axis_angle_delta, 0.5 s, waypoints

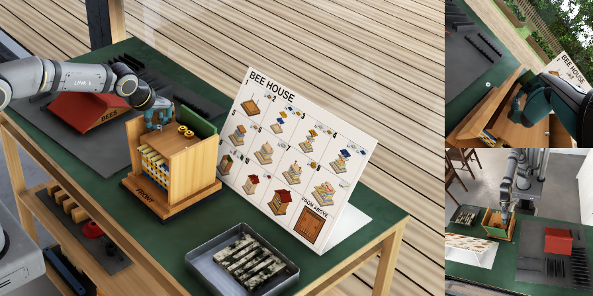R 561 -19 163, 0 0 -100, 100 1 0, 6, tips 15 25 91, 16 50 92, 5 38 53. Base. Camera -181 -1167 1131, 51 61 -60, 78 -63 1

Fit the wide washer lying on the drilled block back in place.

position: -0.1 0.0 -0.8; rotation: 0.02 0.04 1.00 0.5; gripper: 0.0; thumb: 0.0 0.3 -0.1; index: 0.0 -0.4 -0.2; middle: 0.0 0.0 0.0
base: 0.1 -0.1 0.0
